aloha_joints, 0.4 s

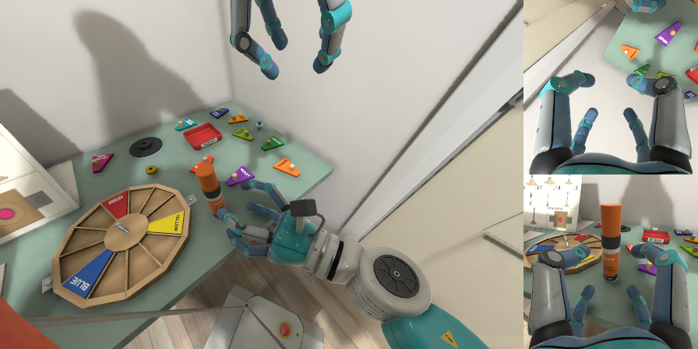R joints 1 5 -47 88 -87 35 -138, 272 123 845, 15 98 -9, 70 -17 -70, 69, tips 0 -41 123, 41 0 123, 0 41 123, -41 0 123. L joints 72 43 -61 133 -115 91 -119, 367 81 1059, 35 -21 -91, -70 59 -40, 56, tips 0 35 123, 35 0 123, 0 -35 123, -35 0 123. Torso joints 518. Base. Head 23 49. Camera 148 30 1109, 61 26 -75, 39 -92 0
[1.264, 0.754, -1.067, 2.322, -2.009, 1.592, -2.074, 0.44, 0.000, 0.035, 0.123, 0.035, 0.000, 0.123, 0.000, -0.035, 0.123, -0.035, 0.000, 0.123, 0.011, 0.095, -0.812, 1.537, -1.525, 0.606, -2.406, 0.55, 0.000, -0.041, 0.123, 0.041, 0.000, 0.123, 0.000, 0.041, 0.123, -0.041, 0.000, 0.123, 0.518, 0.000, 0.000, 0.000, 0.400, 0.850]

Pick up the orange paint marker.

[1.264, 0.754, -1.067, 2.323, -2.009, 1.592, -2.074, 0.45, 0.000, 0.035, 0.123, 0.034, 0.000, 0.123, 0.000, -0.034, 0.123, -0.034, 0.000, 0.123, 0.051, 0.002, -0.815, 1.399, -1.494, 0.601, -2.485, 0.55, 0.000, -0.041, 0.123, 0.042, 0.000, 0.123, 0.000, 0.042, 0.123, -0.042, 0.000, 0.123, 0.518, 0.000, 0.000, -0.001, 0.400, 0.850]
